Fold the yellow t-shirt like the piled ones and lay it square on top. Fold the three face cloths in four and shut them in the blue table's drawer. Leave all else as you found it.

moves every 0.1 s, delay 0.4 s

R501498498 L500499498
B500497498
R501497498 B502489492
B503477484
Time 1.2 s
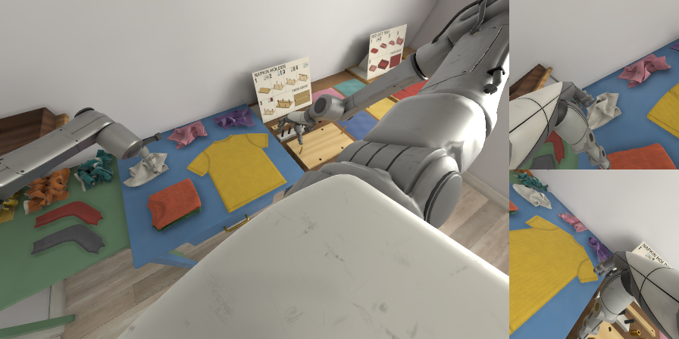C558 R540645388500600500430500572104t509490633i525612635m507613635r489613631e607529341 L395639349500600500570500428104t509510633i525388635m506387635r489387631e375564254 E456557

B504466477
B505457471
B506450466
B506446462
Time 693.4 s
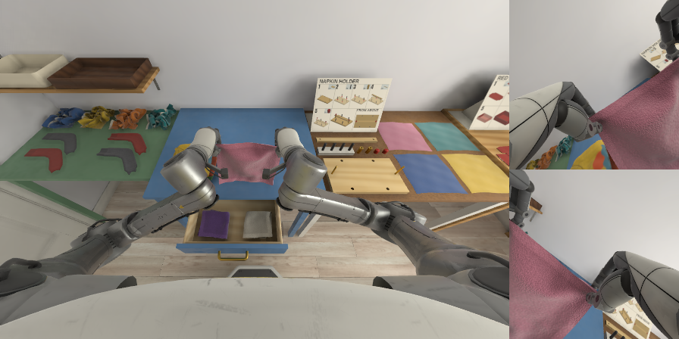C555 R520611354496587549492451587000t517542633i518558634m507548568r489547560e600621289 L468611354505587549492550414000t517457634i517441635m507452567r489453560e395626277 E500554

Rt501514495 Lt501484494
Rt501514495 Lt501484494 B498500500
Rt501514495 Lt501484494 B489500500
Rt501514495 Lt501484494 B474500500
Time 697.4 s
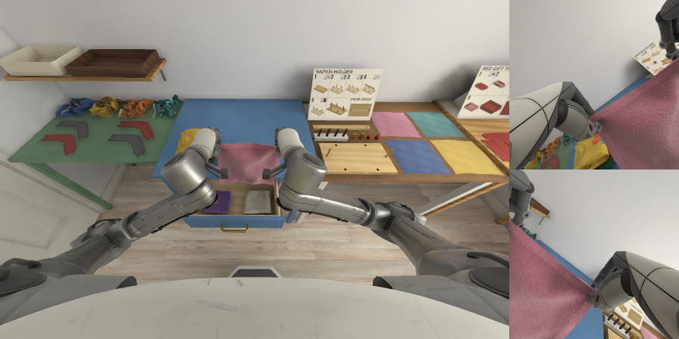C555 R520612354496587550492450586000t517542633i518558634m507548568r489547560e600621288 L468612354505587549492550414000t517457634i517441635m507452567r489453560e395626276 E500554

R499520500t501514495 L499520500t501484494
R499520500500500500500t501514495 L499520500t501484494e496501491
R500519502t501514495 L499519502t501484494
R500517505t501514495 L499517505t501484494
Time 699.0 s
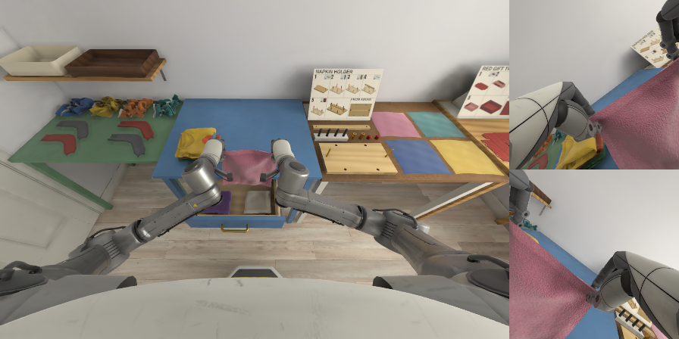C555 R520636368496587550493450586000t517542633i518558634m507548568r489547560e602624283 L467636369505587550492550414000t517457634i517441635m507452567r489453560e395629271 E500554

R501504519t501514495e497494511 L500504519t501484494
R502504519t501514495e496495510 L501504519t501484494
R501504519t501514495e495496509 L501504519t501484494
R501504518t501514495e494496509 L501504518t501484494
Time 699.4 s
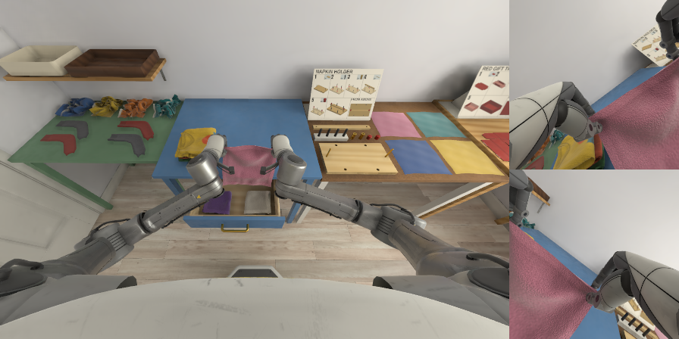C555 R520639377496587550493450586000t517542633i518558634m507548568r489547560e600622286 L468638377505587550492550414000t517457634i517441635m507452567r489453560e397628275 E500554

R501504518t501514495e494496509 L501504518t501484494
R501504518t501514495 L500504518t501484494
R501504519t501514495 L500504519t501484494
R501505519t501514495 L501505519t501484494
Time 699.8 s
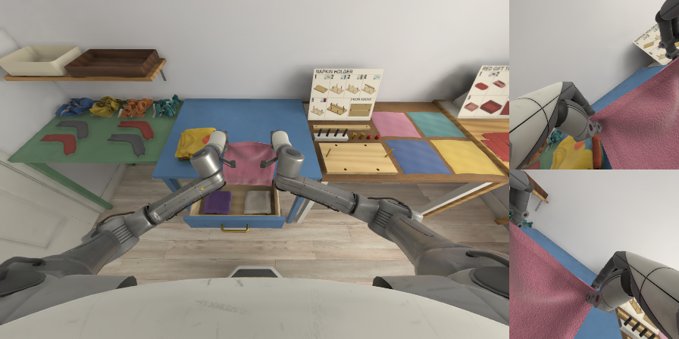C555 R521641385496587550493450586000t517542633i518558634m507548568r489547560e599620290 L468641386505587550492550414000t517457634i517441635m507452567r489453560e399627280 E500554

R500505518t501514495 L501505518t501484494e508496513
R501505518t501514495 L501505518t501484494e507495514
R501505518t501514495 L500505518t501484494
R500505518t501514495 L501505518t501484494
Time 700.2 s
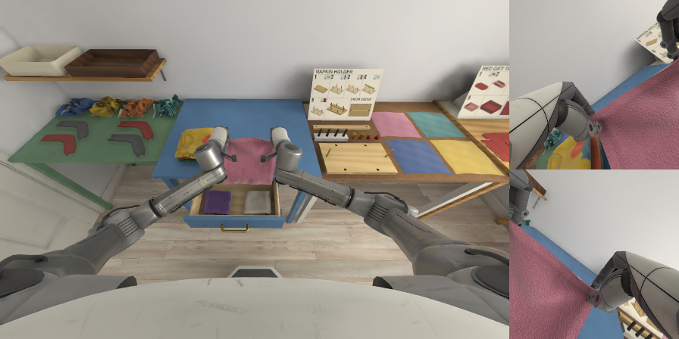C555 R521643394496587550493450586000t517542633i518558634m507548568r489547560e596619294 L468643394505587550492550414000t517457634i517441635m507452567r489453560e402625285 E500554

R500505518t501514495 L501505518t501484494
R501505518t501514495e491494511 L501505518t501484494
R501504514t501514495 L500504514t501484494
R501501507t501514495 L500502507t501484494
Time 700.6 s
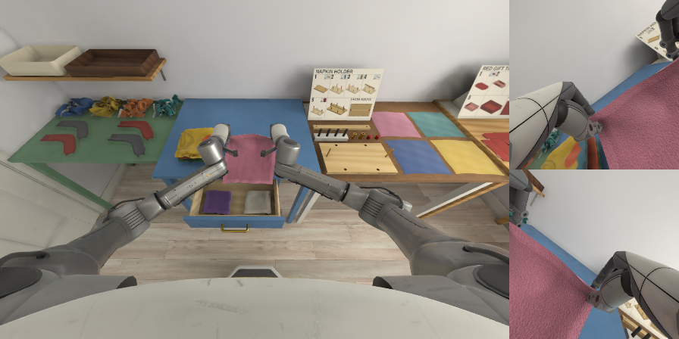C555 R521646402496587550493450586000t517542633i518558634m507548568r489547560e593618297 L469646402505587550492550414000t517457634i517441635m507452567r489453560e406624290 E500554

Rt501514495 Lt501484494
R500498498t501514495 Lt501484494
Rt501514495 Lt501484494
Rt501514495 Lt501484494
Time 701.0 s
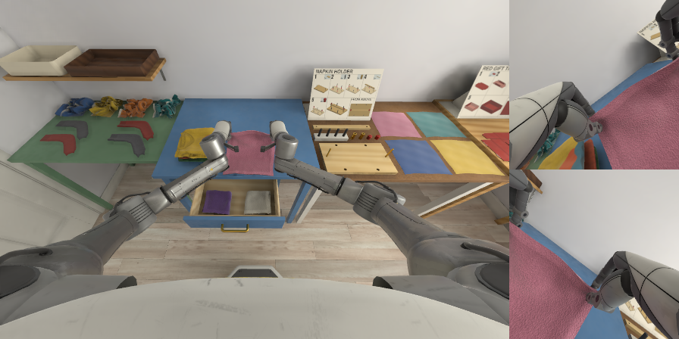C555 R522649410496587550493450586000t517542633i518558634m507548568r489547560e589616301 L469649410505587550492550414000t517457634i517441635m507452567r489453560e410622294 E500554

Rt501514495 L500499499t501484494
Rt501514495 Lt501484494
Rt501514495 Lt501484494
Rt501514495 Lt501484494
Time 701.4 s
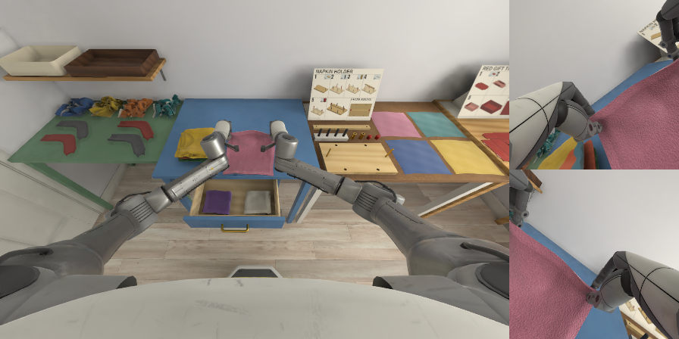C555 R522649410496587550493450586000t517542633i518558634m507548568r489547560e589616301 L469649411505587550492550414000t517457634i517441635m507452567r489453560e410622294 E500554

Rt501514495 Lt501484494
Rt501514495 Lt501484494
Rt501514495 Lt501484494
R500501495t501514495 L499501495t501484494
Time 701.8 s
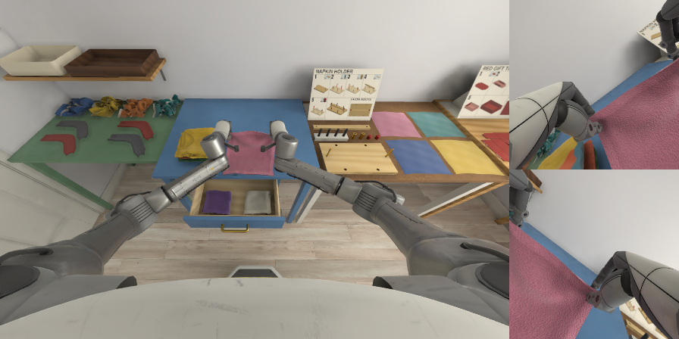C555 R522649410496587550493450586000t517542633i518558634m507548568r489547560e589616301 L469649410505587550492550414000t517457634i517441635m507452567r489453560e410622294 E500554

R499504489501501500500t501514495 L499504490501501500500t501484494
R499506485502501500500t501514495 L499506486502501500500t501484494
R499506484502501500500t501514495 L498507485t501484494
R500507485t501514495 L498507486502500500500t501484494
R499508485501501500500t501514495 L498507486502501500500t501484494
R499508485502501500500t501514495 L499507486t501484494e496505490
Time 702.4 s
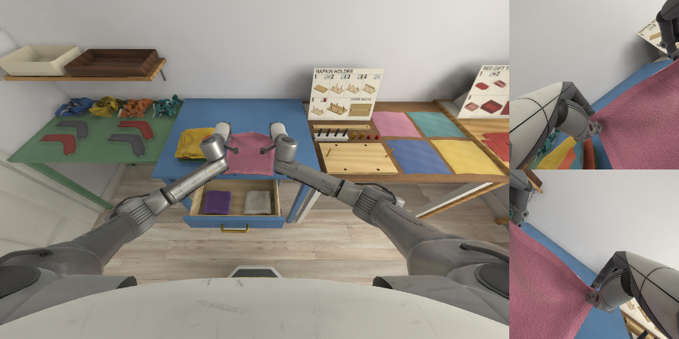C555 R521650407496586551493449586000t517542633i518558634m507548568r489547560e589617299 L469650408505586551491551414000t517457634i517441635m507452567r489453560e409623292 E500554

R499507485t501514495 L498508486501501500500t501484494e496504490
R499507485502500500500t501514495 L499507486502501500500t501484494e499506488
R499507485502501500500t501514495 L499507486502500500500t501484494e500507487
R499508485502501501500t501514495 L499507486502500500500t501484494
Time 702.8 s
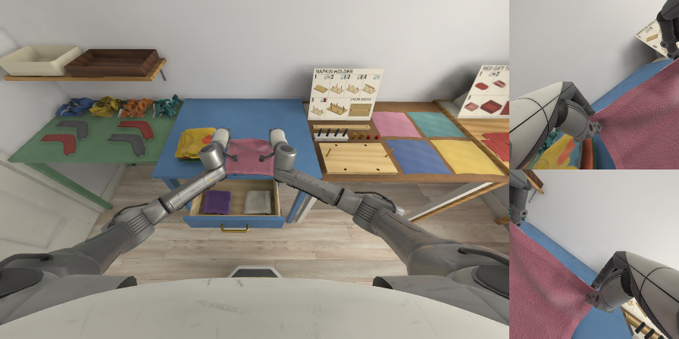C555 R521654401497585552494448585000t517542633i518558634m507548568r489547560e590621295 L468653402506585553491553416000t517457634i517441635m507452567r489453560e408627286 E500554

R500508485t501514495e502505491 L498508486502501499500t501484494
R500508485502500500500t501514495e502505492 L498508487502501499500t501484494
R500508486t501514495 L499508487502500500500t501484494
R499508486502501500500t501514495 L499508486502500500500t501484494
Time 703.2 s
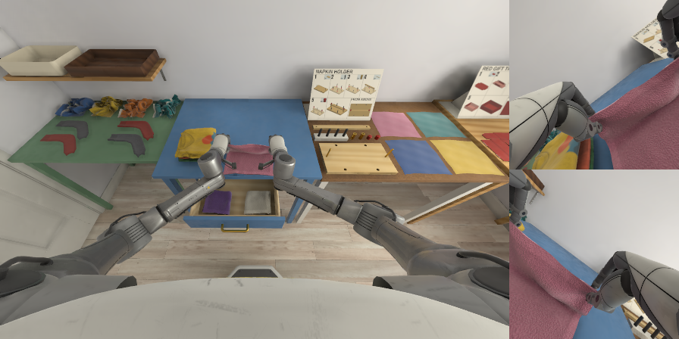C555 R521657396497584555495445583000t517542633i518558634m507548568r489547560e590625289 L467657397506584555490555417000t517457634i517441635m507452567r489453560e407630281 E500554

R499508485502501500500t501514495 L499508486503501500500t501484494
R499508485503500500500t501514495 L498509486t501484494
R499508485503500500500t501514495 L498509487502501500500t501484494
R499508486t501514495 L499508487503501499500t501484494
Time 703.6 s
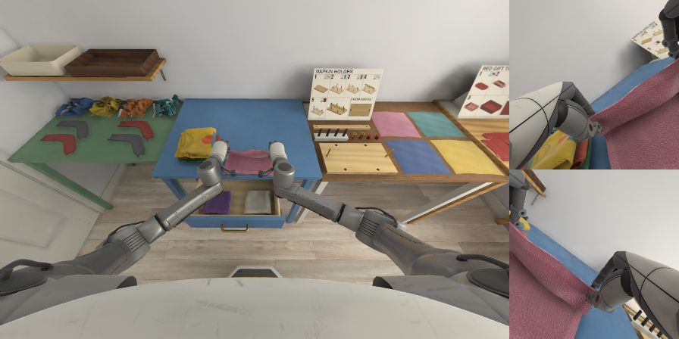C555 R521660390497582557496443582000t517542633i518558634m507548568r489547560e591628285 L467660392507582557490557419000t517457634i517441635m507452567r489453560e406633274 E500554

R500509486502501501500t501514495 L498509487503500499500t501484494e503505485
R500509486503501501500t501514495 L498509487503500500500t501484494e503505487
R500509486503501500500t501514495 L499509487503501500500t501484494e504505486
R500510486503500500500t501514495 L499509488503501499500t501484494e506506485
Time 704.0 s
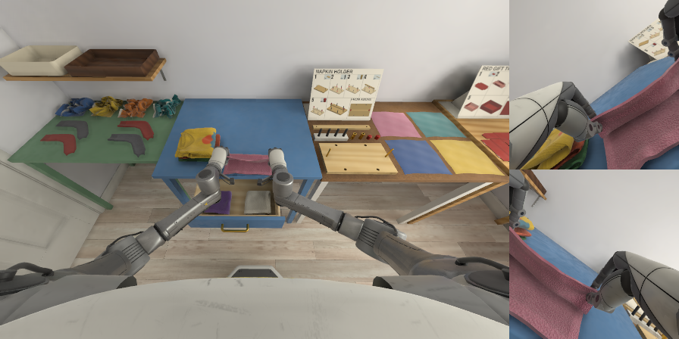C555 R520664384498580560496440580000t517542633i518558634m507548568r489547560e591631280 L466664387508580559489560421000t517457634i517441635m507452567r489453560e407636268 E500554

R500510487503500500500t501514495 L498509488503501499500t501484494
R500511487503501500500t501514495 L498510488503501499500t501484494
R499510488503501500500t501514495e499503495 L499511488503500499500t501484494
R499508491503500500500t501514495 L499508492503500500500t501484494
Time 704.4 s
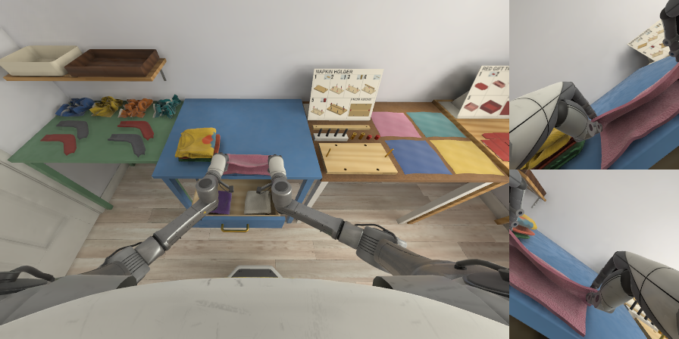C555 R520668379498578563498437578000t517542633i518558634m507548568r489547560e590634274 L466668382508577563489563423000t517457634i517441635m507452567r489453560e408638261 E500554

Rt501514495 Lt501484494
Rt501514495 L500500499t501484494
Rt501514495 Lt501484494
Rt501514495 Lt501484494
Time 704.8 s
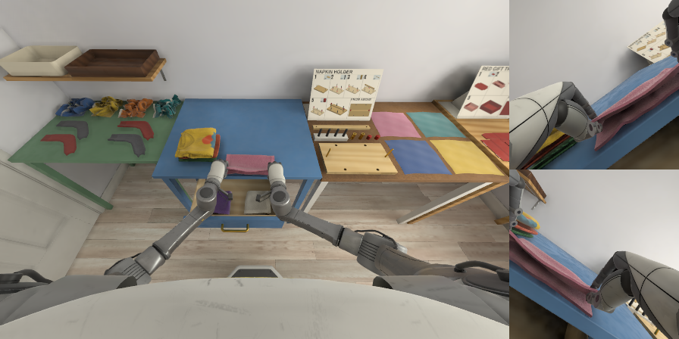C555 R520673374499575566498434575000t517542633i518558634m507548568r489547560e590635271 L465673377510575566489567426000t517457634i517441635m507452567r489453560e410641254 E500554

Rt501514495 Lt501484494
Rt501513495i502487495 Lt501485495i503516494m500500501r500501501
Rt501512496i502488496 L500498500t501491497i502510496m500502503r500502504
R500498500t501511496i502489496r500499501 L501498501t500501499i500500499m500500506r500503508
Rt500506498i501495498m500500502r500498504 L501497501t499504500i499497500m500501511r500503510
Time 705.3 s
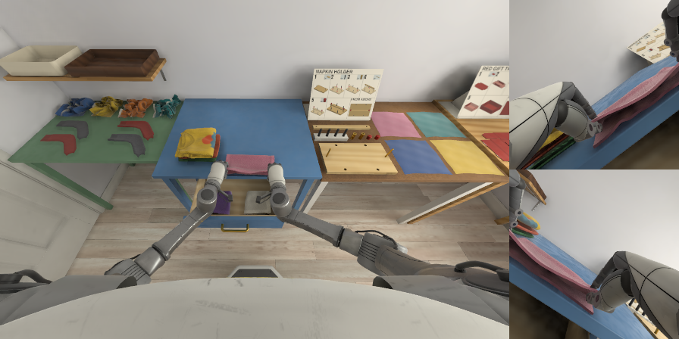C555 R520673374498574567498433574000t517542633i518558634m507548568r489547560e590635271 L465673377510574567489567427000t517457634i517441635m507452567r489453560e410641253 E500554

R499497501t499498500i499504500m500499508r500497508 Lt499504500i499497500
Rt499495501i499507501m500497509r500500507 L501498500t499506501i499495500r500500504
R499498500m500499509r500499506 L501498501m500500502
R500498500t499494501i499506501r500499504 L501497501t499504500i499496500
R500498500t499497500m500500502 L501497501
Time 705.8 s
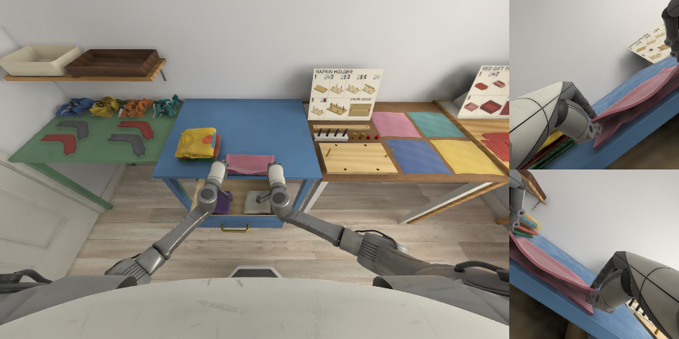C555 R520673374498574567498433574000t517541634i518558635m507548569r489545563e590635271 L465673377510574567489567427000t517460634i517439635m507453576r489457569e411641253 E500554

R500498500t499496500i499504500m500501501 L502498501t500503500i500497500
R499498500t500499500i500501500 Li500497500
R499498501t500496500i500504500 L501498500t499504500i499496500
L501497500i499497500
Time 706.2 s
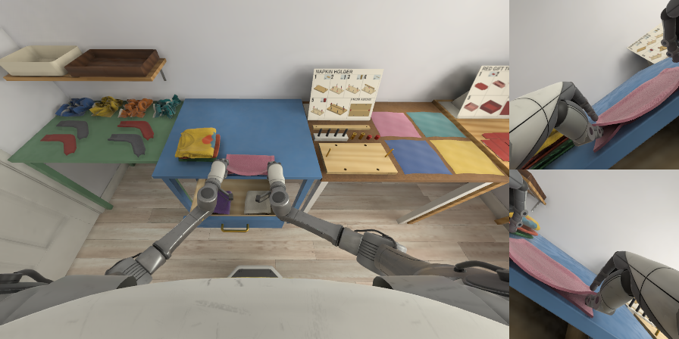C555 R519672375498574567498433574005t516535634i517566636m507547579r489544570e590635271 L465672378510574567489567427005t516465634i517434635m507453580r489456572e411641254 E500554

R500498500
Li500499500
hold
hold
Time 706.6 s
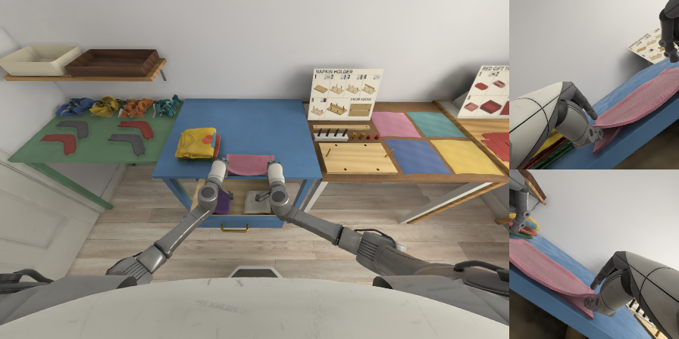C555 R519672375498574567498433574010t516532634i517569636m507548580r489543571e590635271 L466672379510574567489567427010t515468634i516431635m507453580r489456572e411641254 E500554

R501499495 L499499495i500499500
R501499492 L498499491t500501500i500498500
R501499490t500499500i500501500 L498499488
R501499490 L498500488
R502500490i500502500 L498500489t500501500
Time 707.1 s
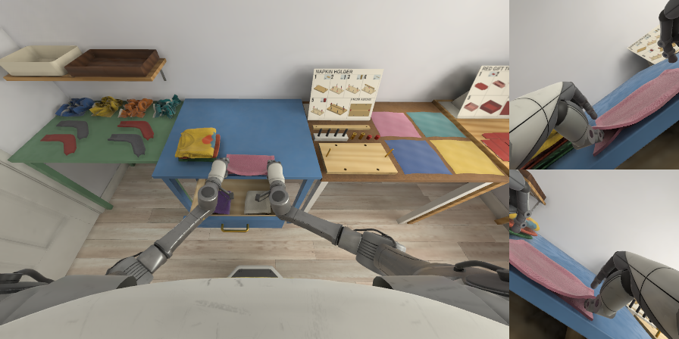C555 R519672375498574567498433574013t515530634i517571636m507548580r489543571e590635271 L466672379510574567489567427012t515470634i516430635m507453580r489456572e411641254 E500554

R502500491i500501500 L498499490t500501500i500499500
R501499491t500499500i500502500 L498499489t500501500
R501499490i500501500 L498499488t500501500i500498500
R501499490t500498500 L498499488t500501500
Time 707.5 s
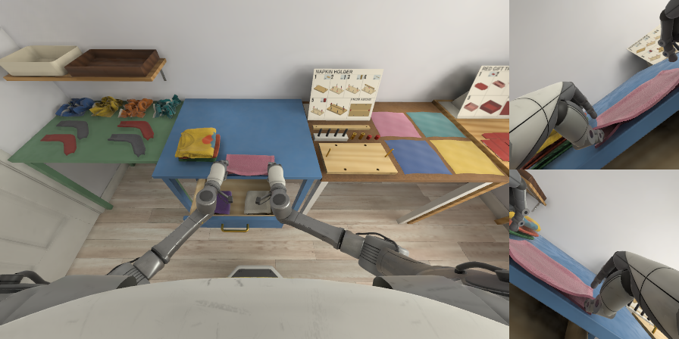C555 R519672371498574567498433574014t515530634i517571636m507548580r489543571e591636269 L465672374510574567489567427014t515471634i517428635m507453580r489456572e410641251 E500554

R501499491 L498499490
L499500494
R501500498i499501500
L500499499
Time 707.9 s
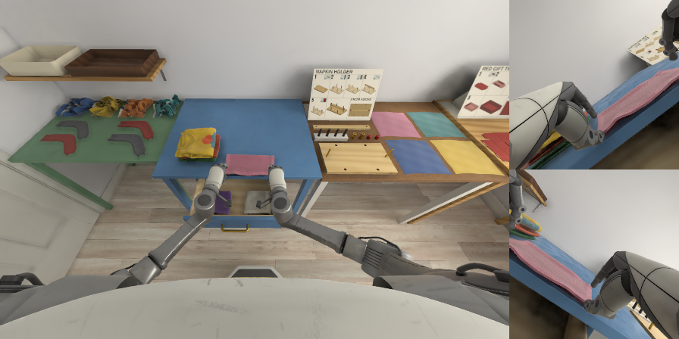C555 R520672368499574567498433574015t515529634i517573636m507548580r489543571e592636266 L464672370510574567489567427016t515471634i517427635m507453580r489456572e409641247 E500554

hold
hold
R504488494496494500500t500499500e518491503 L496491493498501500500e491497498
R507477491493488499500e534483505 L492484487497502500500e481493494
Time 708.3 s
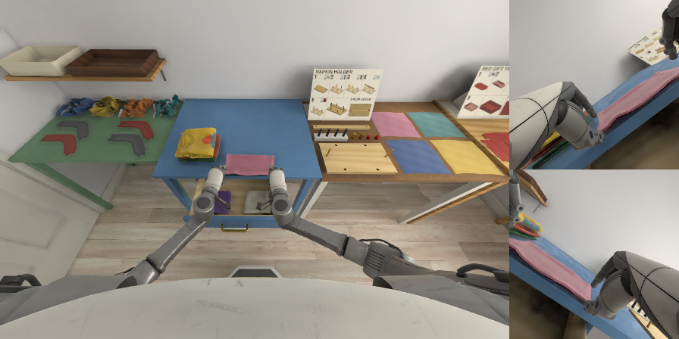C555 R520672366498574567498433574017t515528634i516573636m507548580r489543571e593636265 L464672368510574567489567427016t515472634i517426635m507453580r489456572e408641244 E500554

R507474493492485498500t499497500i500504500e537478510 L489482482497503500500
R503478498492485498500t500499500i500501500e532476516 L488484481497503500500t500499500i499501500
R500482503492485497500t499497500i500504500 L487488483497503501500t500497500i500502500r500500499
R499487505493485495500t500499500i500500499 L488492486497504501500t501492499i501507499m500500498r500500497
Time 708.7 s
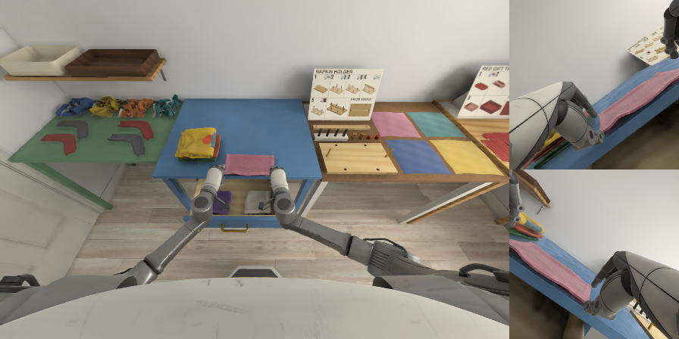C555 R521669365495577564494436576017t515527634i516573636m507548580r489543571e596635265 L463669366510575565488566426016t515472634i517426635m507453580r489456572e407641243 E500554

R498489507493485495500t500497500i500503500 L487493486497504501500t500499500i500502500m500500501r500500499
R497489508493485495500t500499500i500501500 L486492485498504500500t500497499i500503499m499500500
R496489509493485495500t500498500i500503500 L484491483498504500500t500502501i499498501m500500501r500500502
R495490510493485495500t500499500i500501500 L483492483497504501500t500499500i500501500r500500501
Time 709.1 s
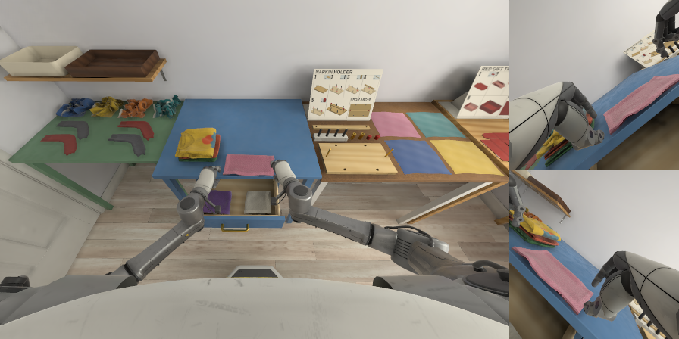C555 R522661364486584553474446580021t514525634i516576636m507548580r489543571e609626271 L457664359513578561484562424014t515470634i516427635m507453580r489456571e395636240 E500554

R494491511492485495500t500498500i500502500 L483493483497503501500t500494499i500506499m500500498r500500499
R494492512492485495500 L484494484498503501500t500499500i500502500m500500501r500500501
R494494511493485494500t500498500i500502500 L485495484498504501500t500498500i500502500m500500501r500501500
R493496510494485494500i500501500 L486496484497504501500t500495499i501505499m500500499r500500498
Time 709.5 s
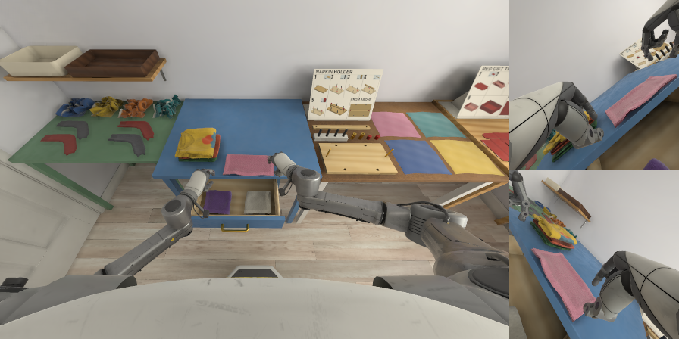C555 R520658367482590540453456576024t514523634i516578635m507548580r489543571e617612284 L451661352516580557479559422011t516468634i517430635m507453580r489456571e385630237 E500554

R490499510495485495500i500501500 L486496484497504500500t500502500i500499500m500499500r500499500e480481494
R486501511495484495500t500499500i500501500 L486498484498504500500t500497499i500503499m500500499r500499500e482482492
R483502511495484494500 L486498484498504501500t499503501i499497501m500500501r500500502e485482491
R481503512496485494500t500499500 L487498484498504501500t499500500i499500500e487483490
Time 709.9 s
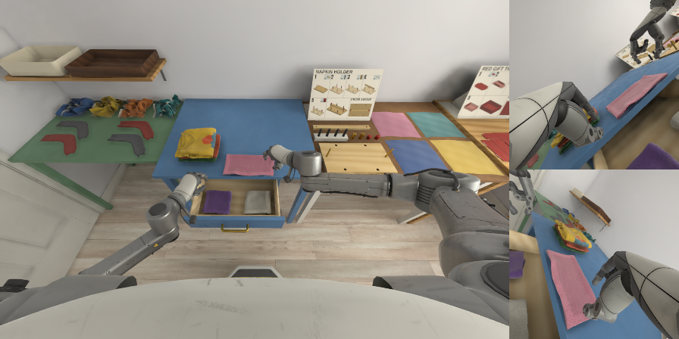C555 R517656372482595527433468568026t514522634i516580636m507548580r489543571e618595299 L445659345517583553474556421006t516465634i517433635m507453580r489457571e375622233 E500554

R480505511496485495500 L487498484498504501500t500495499i501504499m500500499r500500499e488484490
R479506510495484495500t500499500i500501500 L488498485498504501500t500499501i500501501m500500501r500501500e488484491
R481505510495484494500 L489498486498504501500t500501500i500499500r500501500e489485492
R482506510496484494500 L489498486497504501500t500497499i500503499m500500499r500500499e490485493
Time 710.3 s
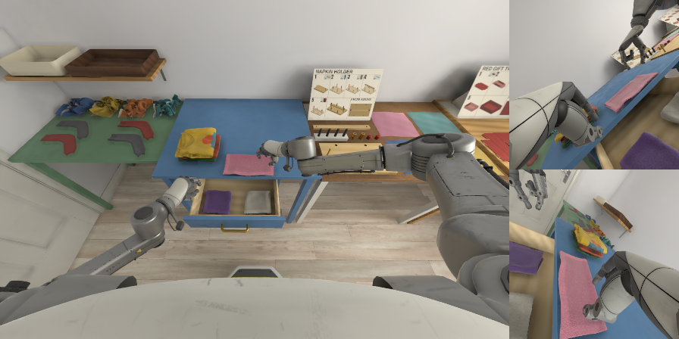C555 R511657376485597517417479552028t514521634i516581636m507548580r489543571e611579315 L439658339520585549469553421005t516464634i517434635m507453579r489456571e368614229 E500554

R483508509497485495500 L489499484497504501500t500499500i500501500m499500500r500499500e491485491
R484511509497485495500 L487498482498505501500t500499500i500501500e492484488
R485518509497485496500 L487498480498505501500t500495499i501504499m500500499r500500499
R485522509498485497500e449523501 L487499479497506502500t500500501i500500501m500500501r500500501
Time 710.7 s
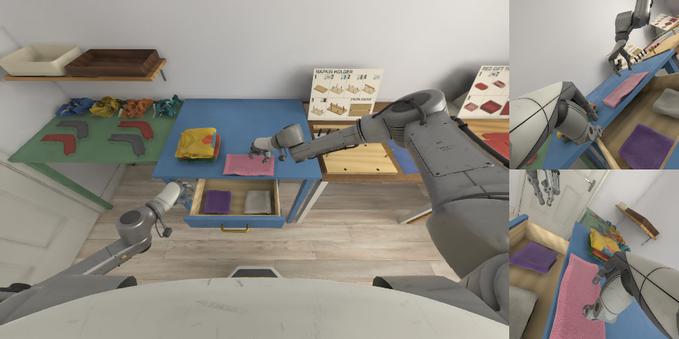C555 R503660381490599507406488532029t514520634i516582636m507548580r489543571e593563329 L434658332521587545464550421003t516463634i517435635m507453580r489457571e363607224 E500554

R491516504499490498500e470523498 L493500486t500498501i500501501
Li500500501r500500501
Lt500496499i500504499m500499500
L501498499t501489496i502511496m500500497r500500497
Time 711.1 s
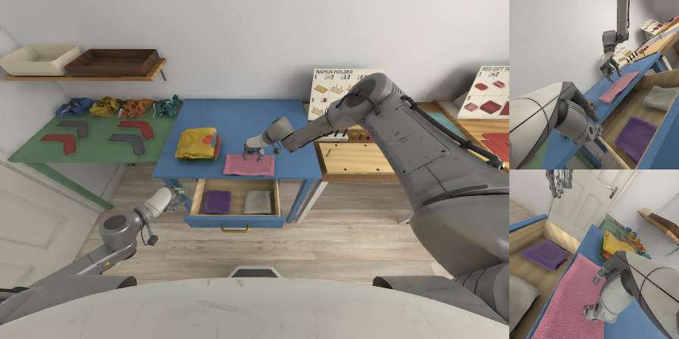C555 R496667385495600501401495511029t514520634i516582636m507548580r489543571e568557336 L429658325523589540457546422000t517459633i518439634m507453579r489456570e360600218 E500554

Lt500499500i499500500m501500500r500501500
Lt500496499i500503499m500500499r500500499
R500501499 Lt500499500i499500500m500500498r500500498
R501504499 Lt500496499i501503499m500500497
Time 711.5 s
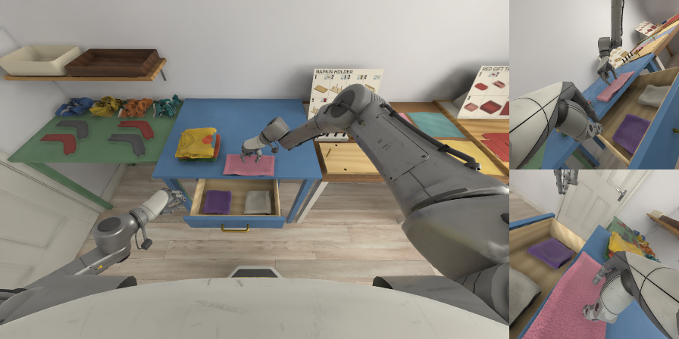C555 R494669386496600500400496505029t514520634i516582636m507548580r489543571e561563335 L427658322523589539455545423000t517458634i518440635m507453580r489456571e358597216 E500554

R501507499e499513497 Lt500497499m500500497r500500497
R501508499e499516497 Lt500499500i500501500m500500497r500500497
R501508499e498515497 Lt499504501i499498501m500500502r500500504
R501507499e496513498
